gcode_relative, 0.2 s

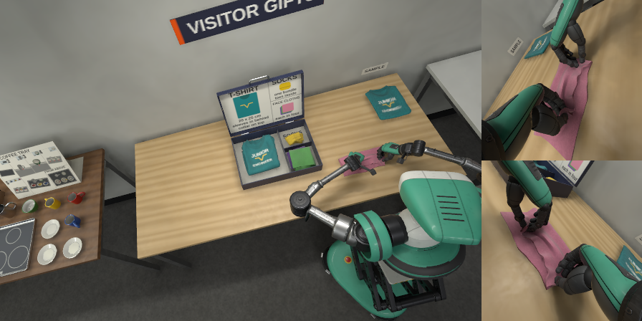R 483 -116 820, -6 11 -99, 87 49 0, 4, tips 15 37 124, 21 57 124, 4 57 125, -12 57 122, -28 59 109. L 479 36 823, -1 2 -100, -69 73 2, 1, tips 16 -42 121, 21 -59 124, 4 -58 124, -13 -56 122, -28 -58 109. Base. Camera -97 583 2270, 48 4 -87, -21 -96 -16

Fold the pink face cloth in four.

T1 G91 G1 X0.0 Y0.0 Z0.0 A0.0 B0.0 C0.0 S8.7
T1 M100 (index) 0.1 -0.2 1.0
T2 G91 G1 X2.3 Y-1.7 Z0.0 A0.0 B0.0 C0.0 S0.0
T2 M100 (thumb) -0.5 4.1 2.1
T2 M100 (index) 0.2 -2.1 1.5
T2 M100 (middle) -0.2 -1.6 0.8
T2 M100 (little) 0.4 1.2 0.0
